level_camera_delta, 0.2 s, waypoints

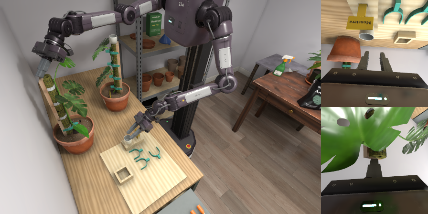R -438 402 581, -25 61 -75, 95 1 -31, 0. L -100 746 578, -67 62 -41, 52 -1 -86, 29. Base. Camera 1665, 5 68 73, 100 -8 0

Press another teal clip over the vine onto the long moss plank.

R501518502503500498501 L547521485501496500500 B500500500
